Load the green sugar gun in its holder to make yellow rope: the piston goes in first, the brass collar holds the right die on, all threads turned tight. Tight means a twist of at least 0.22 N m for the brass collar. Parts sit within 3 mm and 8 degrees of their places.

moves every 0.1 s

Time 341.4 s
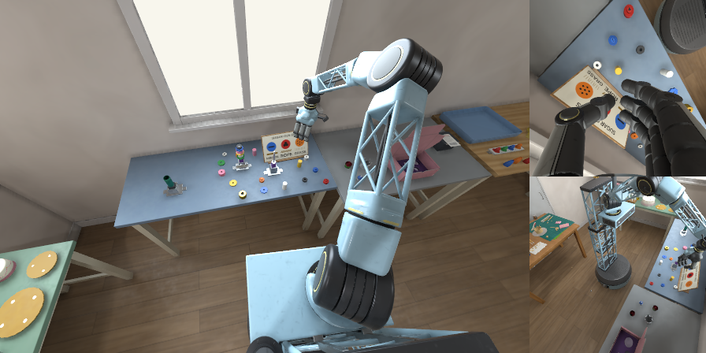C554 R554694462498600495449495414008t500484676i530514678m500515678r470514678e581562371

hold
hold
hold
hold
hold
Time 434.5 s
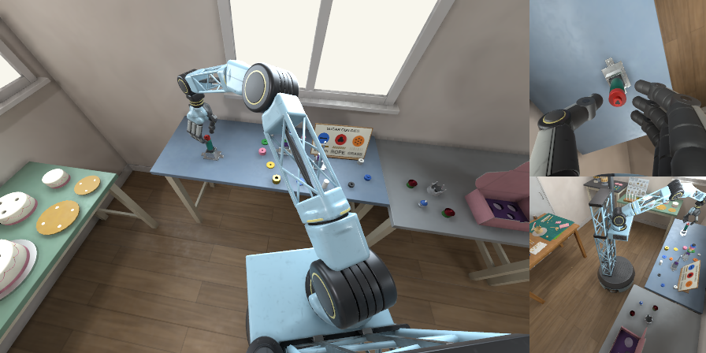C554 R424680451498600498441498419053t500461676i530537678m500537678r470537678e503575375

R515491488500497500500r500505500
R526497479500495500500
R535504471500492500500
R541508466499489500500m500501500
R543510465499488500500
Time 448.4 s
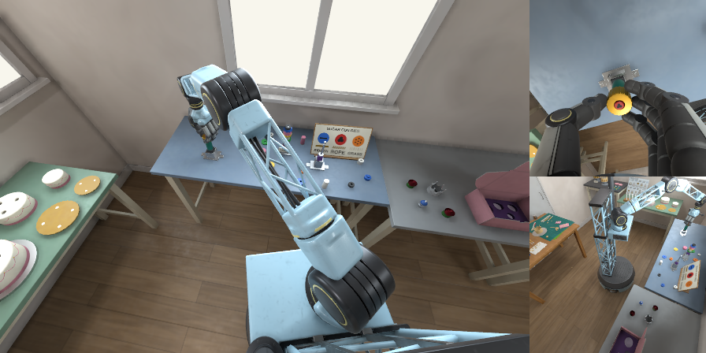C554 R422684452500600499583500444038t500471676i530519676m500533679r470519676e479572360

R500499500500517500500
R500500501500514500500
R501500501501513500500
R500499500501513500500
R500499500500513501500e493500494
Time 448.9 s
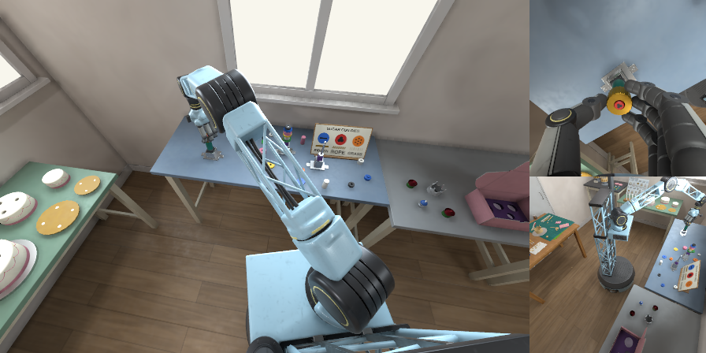C554 R423684452500600500564499424038t500471676i530519676m500533679r470519676e477572359

R500500500500513501500e483504488
R500500500500513500500t500506499m500490498e474508481
R499500499500512500500t500499500m500499500e471511480
R500500500500511500500i500501500m500501500r500501500e472513481
R501500500501510500500e472516482
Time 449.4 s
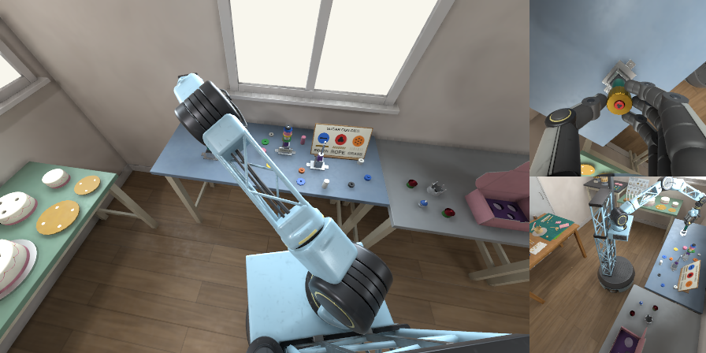C554 R423684452500600499546499411041t500469676i530519676m500534679r470519676e465577351

R500501500501510500500t500499500i500502500m500501500r500502500e472520481
R500501499500510500500i500502500r500502500e471526481
R500500500500509500500t500495499i500506500m500504499r500506500e473528483
R499499500t500491499i500513501m500507499r500513501
Rt500489499i500516501m500509499r500517501
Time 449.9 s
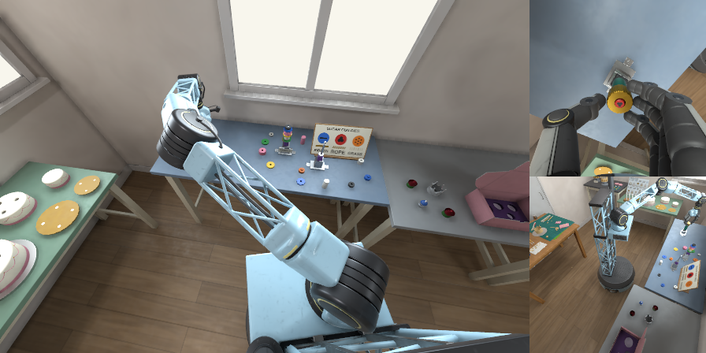C554 R423684452499600500531500405049t500466676i530525676m500538679r470525676e453588343

Rt500491500i500515502m500508500r500515502
Ri500510501m500503500r500510501
hold
Rm500498500
R501500500500491500500m500497500
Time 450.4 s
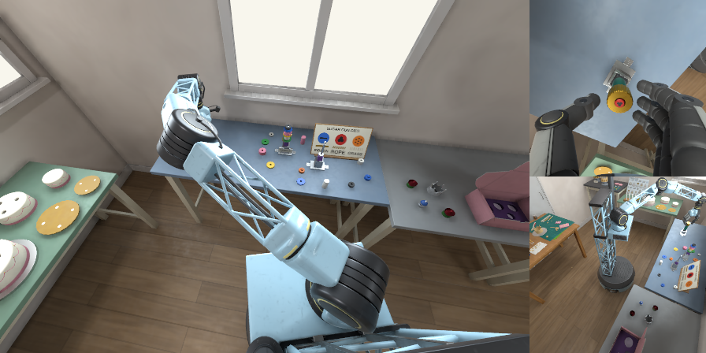C554 R423684452499600500531500405064t500457676i530540678m500544678r470540678e452588343

R500500500500478500500r500501500
R500500500500467500500
R500499500501460500500e503495503
R500499500501457500500
R499500499500456500500
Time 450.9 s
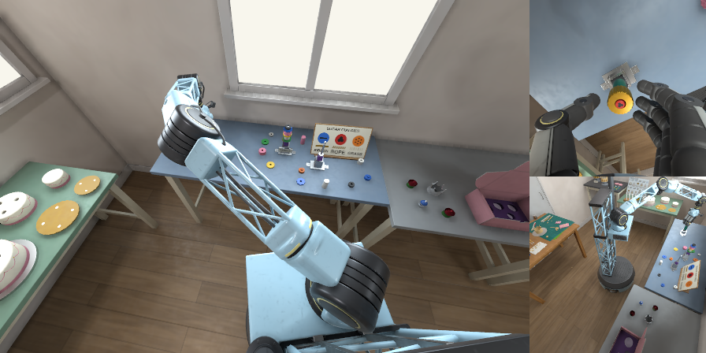C554 R422684452500600500579500439061t500457676i530540678m500542679r470541678e454585344

R500500499500455500500
R500500499500455500500
R499499499500455500500e506494503
R500499499500455500500
R500500499500455500500
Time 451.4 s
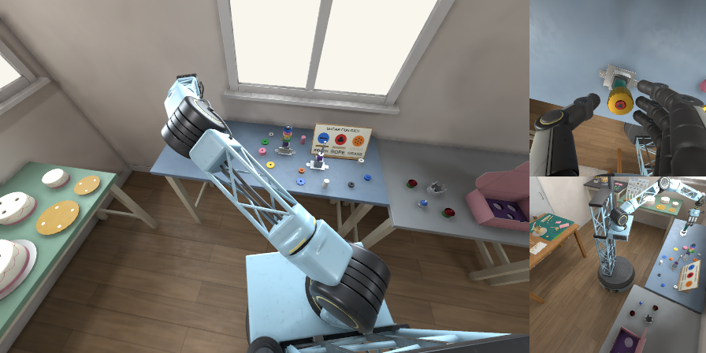C554 R422684451500600499599500517061t500457676i530540678m500542679r470541678e458581346

R501499498500455500500
R501499499500455500500
R501500499500455501500e507493503
R501500499500455501500
R501500499500455500500
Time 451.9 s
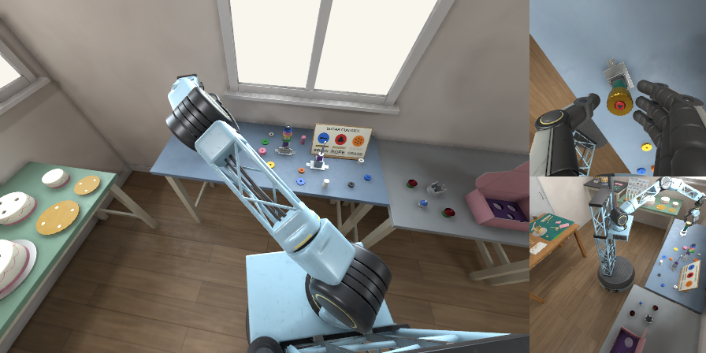C554 R422684450499600499554501584061t500457676i530540678m500542679r470541678e462577349

R502499500501455500500
R501500500500455500500
R502499500500455500500
R502499500500455500500
R502499500500455500500
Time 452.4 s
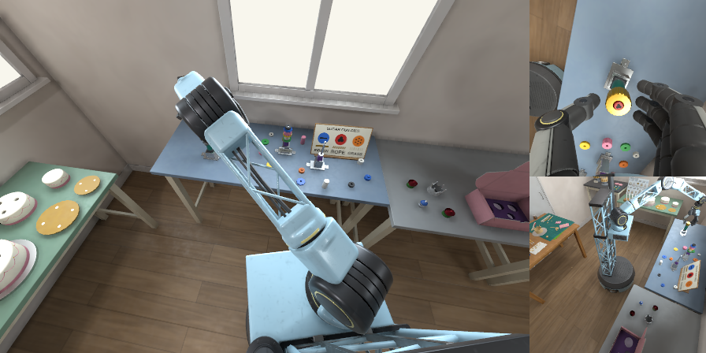C554 R423684450500600500475500597061t500457676i530540678m500542679r470541678e468573352

R501500500500455500500
R501501500500455500500e509496506
R501500500500455500500
R501499500500454500500
R502499502500453500500
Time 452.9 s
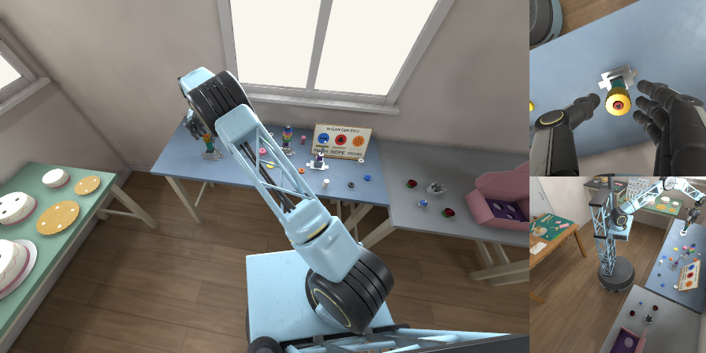C554 R423684451500600500411500546061t500457676i530540678m500542679r470541678e474571356

R501500501500453500500
R501500501500453500500e511499507
R501500501500453500500
R501500501500453500500
R500500501500453500500
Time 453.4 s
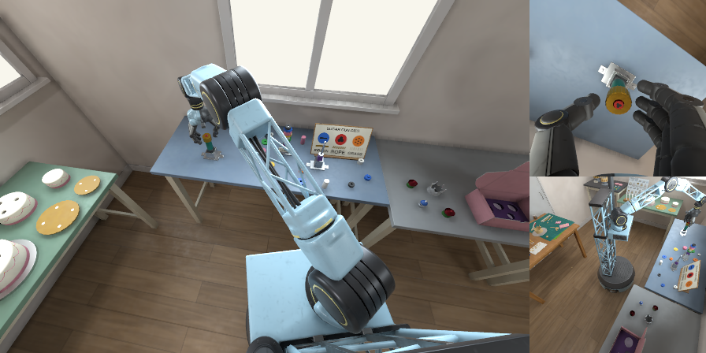C554 R424684451500600500407500462061t500457676i530540678m500542679r470541678e480570360

R500500501500453500500
R500500501500453500500
R499500501500453500500e510501507
R499500501500453500500
R499500500500453500500
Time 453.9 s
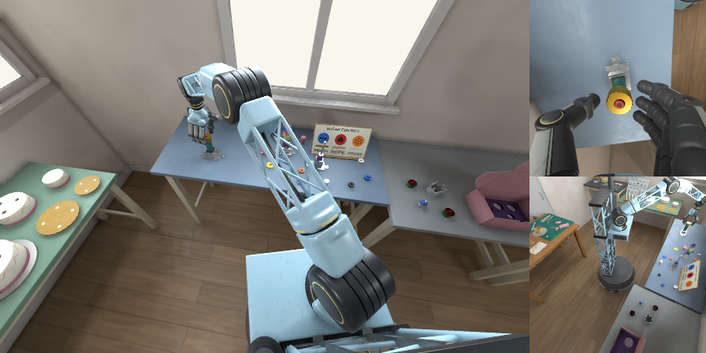C554 R423684452500600500469500405061t500457676i530540678m500542679r470541678e486571365

R500500501500453500500
R500499500500457500500
R499500500500467500500
R499500499500476501500
R500500500500480501500e503501502
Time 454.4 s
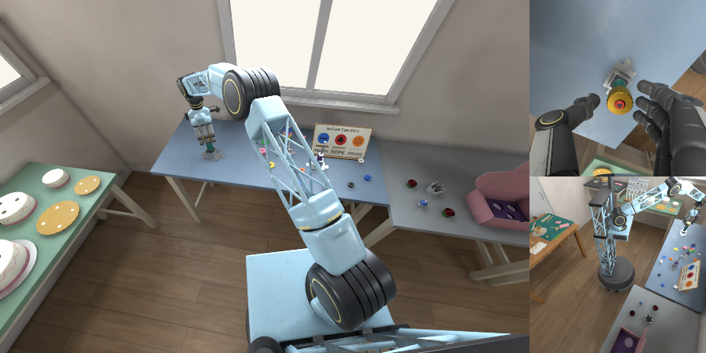C554 R423684452500600500536500407061t500457676i530540678m500542679r470541678e491572368

R500499500500481500500
R500500499500481500500t500501500e509504508
R500501499500484500500t500504500i500496500m500496500r500496500e520507515
R502501500500487500500t500507500i500493500m500492500r500493500e525512520
R500501500499489500500t500510500i500490500m500489500r500490500e526516519
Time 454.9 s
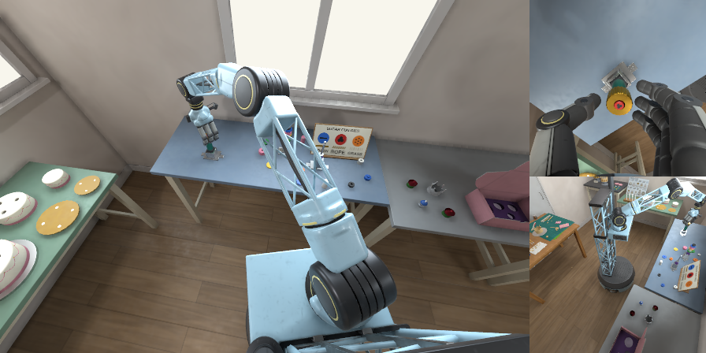C554 R422684451500600500563500422056t500460676i530538678m500539679r470538678e498575373

R499500500499490500500t500512500i500488500m500488500r500488500e526519519
R500501500500491500500t500512500i500488500m500488500r500488500e527522520
R500501500500490500500t500512500i500488500m500501499r500488500e528528521
R500500500500491500500t500502500i500501500m500497499r500501500e524528518
Rt500505497i500501499m500492497r500501499
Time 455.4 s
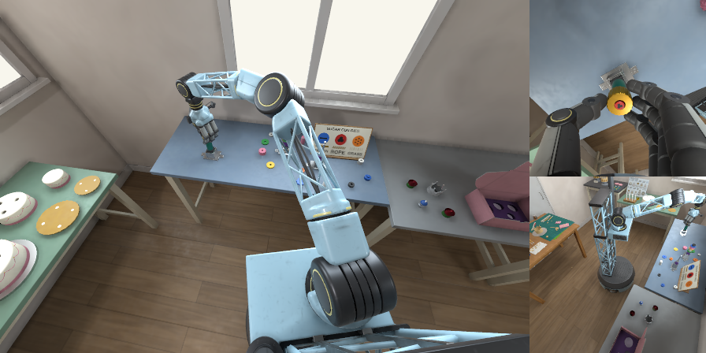C554 R422684452500600500576500435041t500471677i530523678m500535679r470523678e511587383

R500500500t500508496i500500498m500486497r500500498
Rt500513495i500496498m500486497r500496498
hold
R501499500500504501500i500496500m500485497r500496500
R501499500500516501500
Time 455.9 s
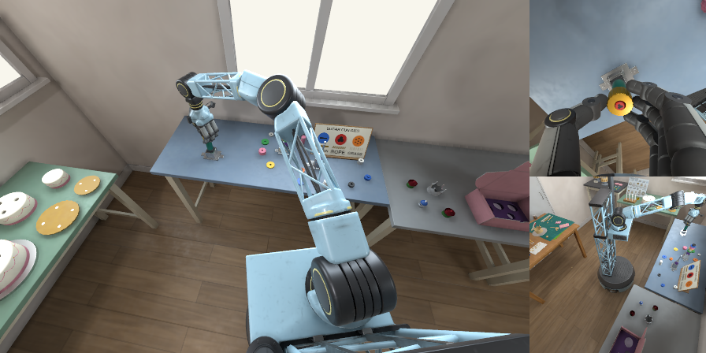C554 R422684452500600499575500434039t500472675i530522676m500534679r470522676e512588384

R501499500500528500500i500498500r500498500
R501499500500537500500t500512496m500483496e497495498
R501499500500542500500
R501499500500543500500
R501499500501543500500
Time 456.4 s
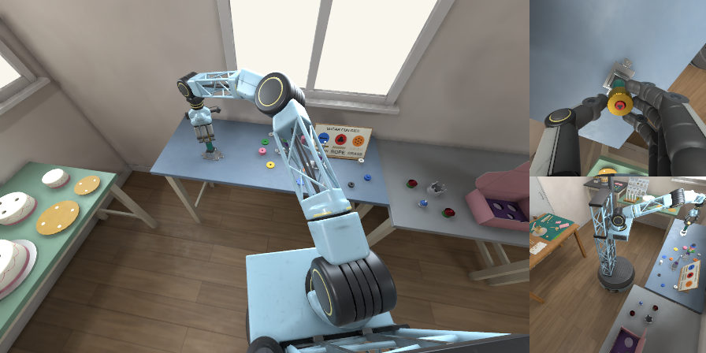C554 R423684452500600499520499402039t500472675i530520676m500534679r470520676e510585382

R501499499501544500500
R502499500500545500500
R501499500500545500500e495494496
R500499499500545500500
R501499499500545500500
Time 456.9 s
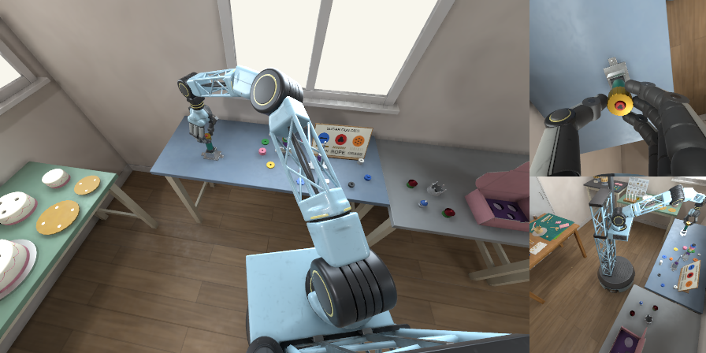C554 R423684452499600499449499414039t500472675i530520676m500534679r470520676e508581380

R501499499500545500500
R501499499500545499500
R500499499500545499500
R500499499500545500500
R500499499501545500500
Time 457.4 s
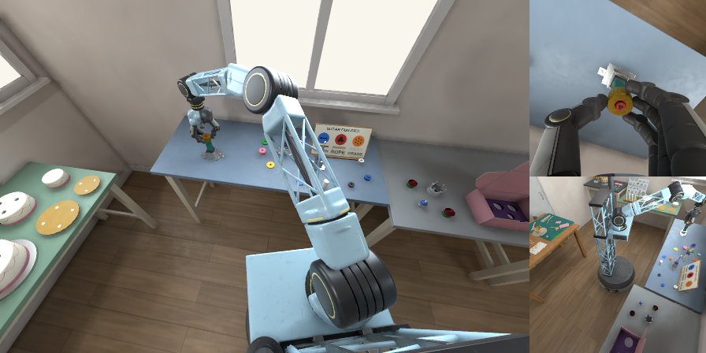C554 R424685451499600499401499487039t500472675i530520676m500534679r470520676e503577376

R500499498500546500500e492493494
R499499498500546500500
R499499499500545500500
R500499499500545499500
R499499499500545500500
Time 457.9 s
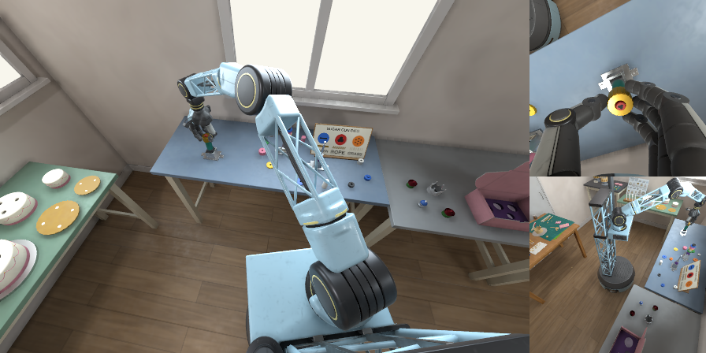C554 R423685450500600500424500565039t500472675i530520676m500534679r470520676e498573372

R499499500500545500500
R499499499500545500500
R499499500500546500500
R499499500500546500500e491498494
R499499500500547500500
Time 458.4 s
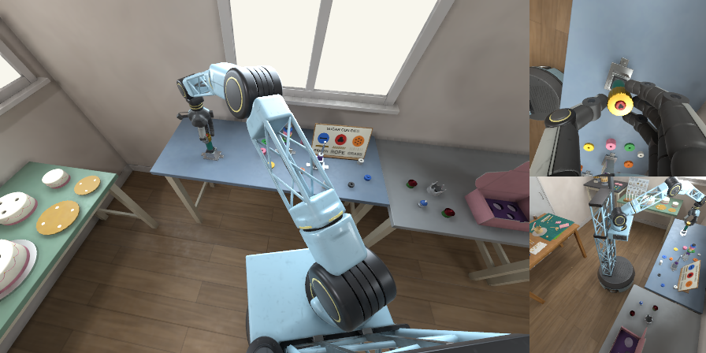C554 R423685451500600500497500600039t500472675i530520676m500534679r470520676e492572368

R499499500500547500500
R499498500500547500500
R499498501500547500500
R500498501500547500500
R499499500500547500500
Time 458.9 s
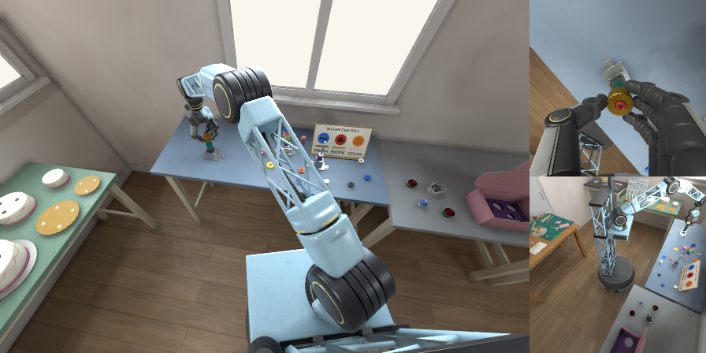C554 R422685451500600500574500568039t500472675i530520676m500534679r470520676e485571364

R500499501500548500500
R500499501500548501500
R500499501500547501500
R500498500500547500500
R500498501500547500500
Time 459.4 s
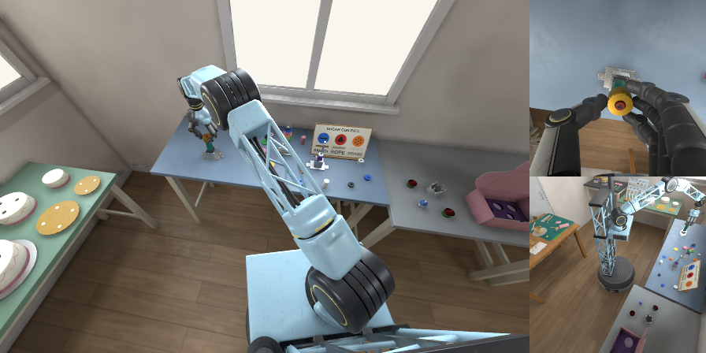C554 R422685451500600500599500487039t500472675i530520676m500534679r470520676e479572360

R501499501500547500500
R501499501500540501500e495501496
R501499501500529501500
R501499500500522500500
R500499500500519500500
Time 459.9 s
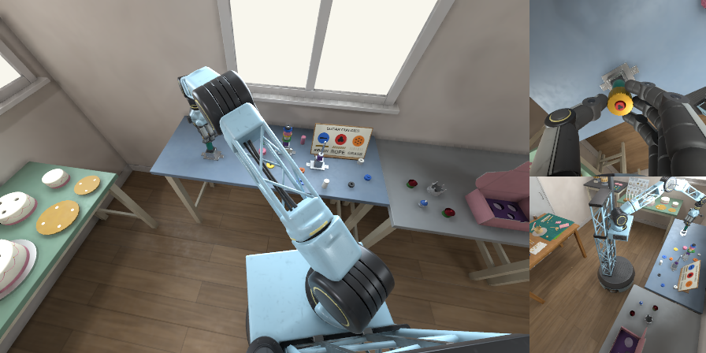C554 R423685452500600499571500430039t500472675i530520676m500534679r470520676e475573358

R500499500500519500500
R501499500500519500500t500509498i500499500m500486497r500499500e485504490
R501499500500516500500t500503499i500499500m500495499e477507483
R499499499501512500500t500499500i500501500m500501500r500501500e472511481
R500499500501510500500e472514481
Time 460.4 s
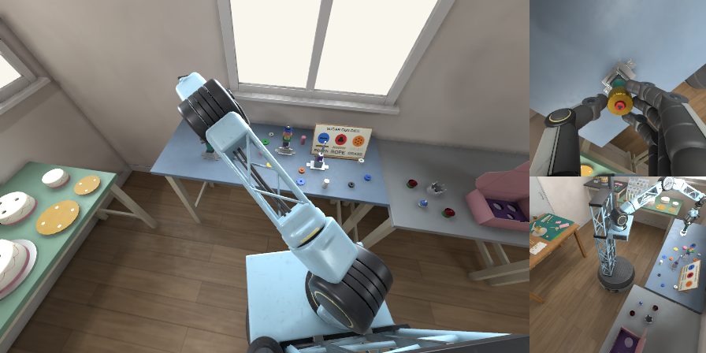C554 R423685452500600499547499412041t500471675i530519676m500535679r470520676e467576352

R501500500500510500500t500499500i500502500m500501500r500502500e471519481
R501500499500510500500t500499500i500502500r500502500e470524483
R500500500500510500500t500497500i500504500m500503500r500504500e471529482
R500499500500507500500t500493500i500510501m500506499r500510501e479524487
Rt500488500i500515501m500508499r500515501
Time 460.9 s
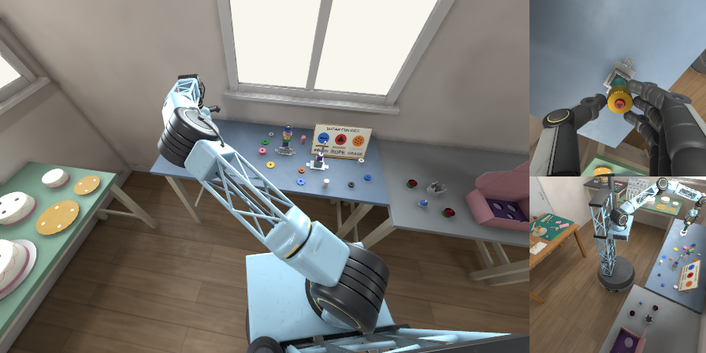C554 R423685452500600499531500405047t500468675i530524676m500538679r470524676e453588343

R501500500t500489500i500516501m500507499r500516501
Ri500512501m500504499
Rm500500499
Rm500498500r500503501
R501500500500496500500m500497500
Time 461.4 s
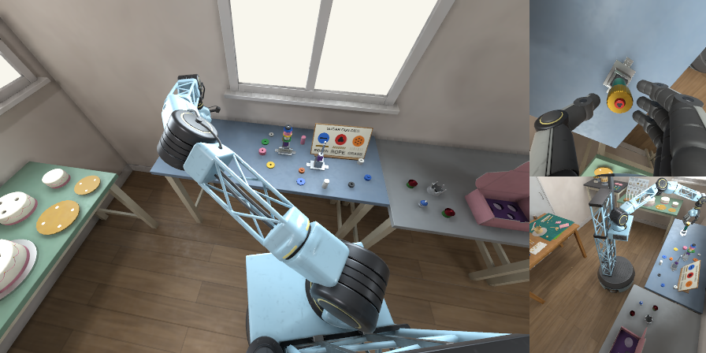C554 R423685452500600499531499405063t500457675i530540678m500544678r470540678e452589343

R500500500500484500500
R500500500500472500500
R500499500501462500500
R500499500501457500500
R499499499500455500500e506493503
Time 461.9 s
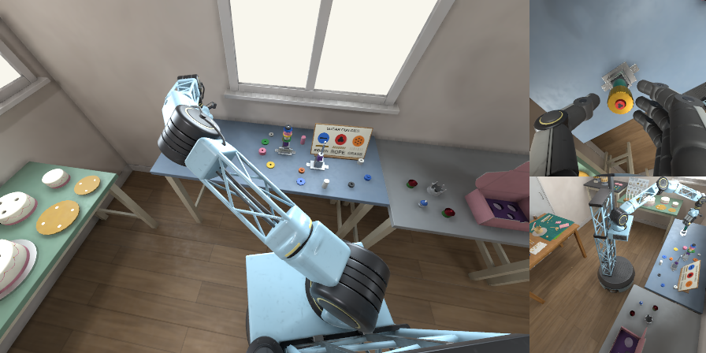C554 R422685452500600500575500433061t500457675i530540678m500542678r470541678e454585344

R500500499500455500500
R499500499500455500500
R500499499500455500500
R501499499500455500500e506493503
R501500499500455500500
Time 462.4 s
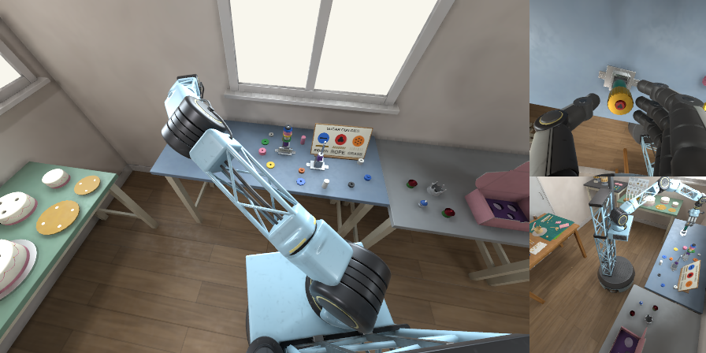C554 R422685451500600499599500510061t500457675i530540678m500542678r470541678e458582346

R500500499500455500500
R500499499500456501500
R501499499500456501500
R501499498500455500500e507493503
R501500499501455500500
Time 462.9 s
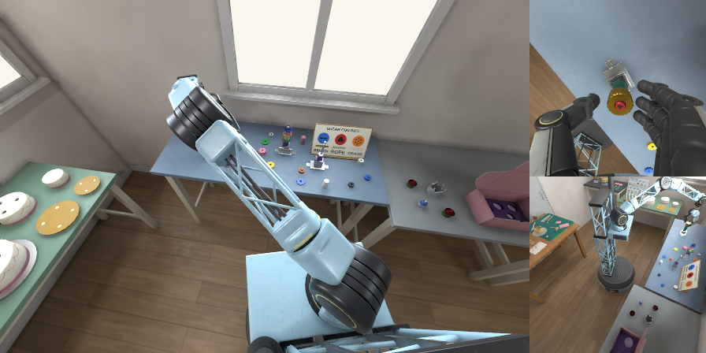C554 R422685451500600499560501580061t500457675i530540678m500542678r470541678e462577349

R501500500500455500500
R501499500500455500500
R502500500500455500500
R501499499500455500500
R502499500500455500500e509495505
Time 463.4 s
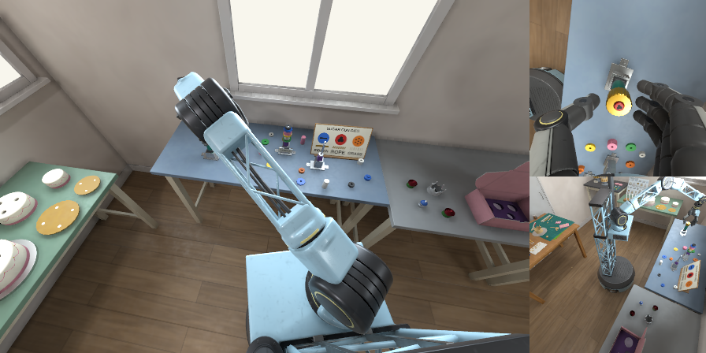C554 R423685450500600500482500598061t500457675i530540678m500542678r470541678e468574352

R502500501500455500500
R501501500500455500500
R501500500500454500500
R502499500500453500500
R502499501500453500500
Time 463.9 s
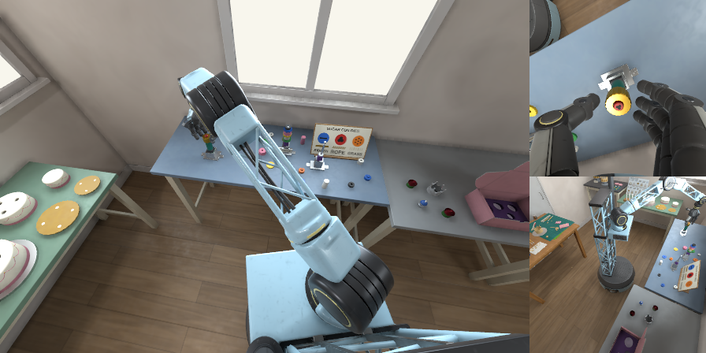C554 R423685450500600500415500552061t500457675i530540678m500542678r470541678e474572356

R501499501500454500500
R501500501500454500500e510499507
R500500501500453500500
R501500501500453500500
R501500501500453500500
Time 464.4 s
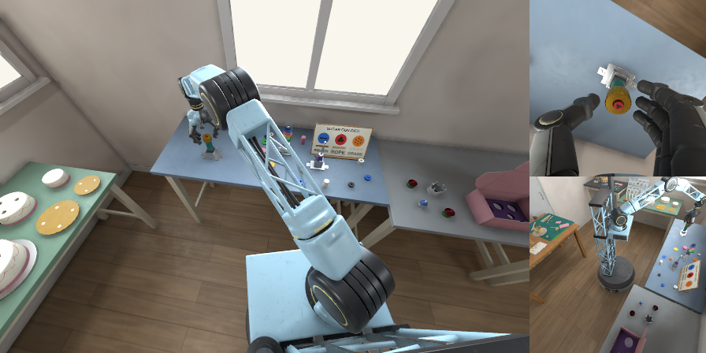C554 R424685451500600500405500469061t500457675i530540678m500542678r470541678e480571360

R501500501500453500500
R499500501500453500500
R499500501500453500500
R500500501500454500500e509502507
R499500501500454500500
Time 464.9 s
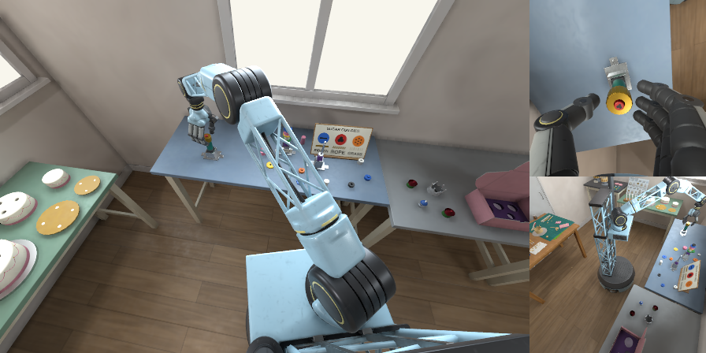C554 R423685451500600500454500411061t500457675i530540678m500542678r470541678e486571365

R499500501500453500500
R500500500500453501500
R500499500500453501500
R499499500500453500500
R499501500500462500500t500503500i500496500m500496500r500496499e515507512
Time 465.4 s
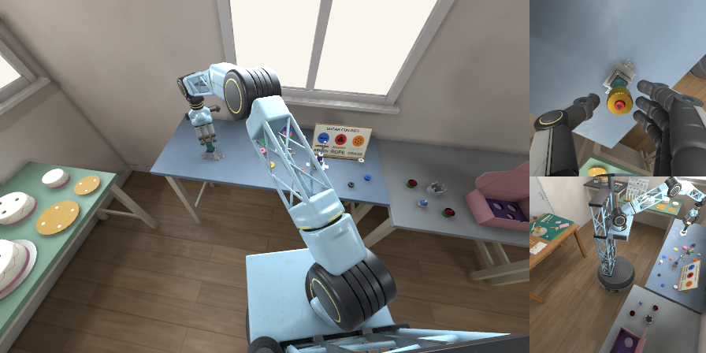C554 R423684452500600500545500411061t500457675i530540678m500542678r470541678e492573369

R499502499500477500500t500507500i500493500m500493500r500492499e522510516
R501501499500487500500t500510500i500490500m500490500r500489500e527513520
R501500499500489500500t500511500i500489500m500489500r500489500e528516521
R500501499500489500500t500511500i500488500m500488500r500489500e528521521
R500501500500490500500t500511500i500488500m500502500r500489500e528527522
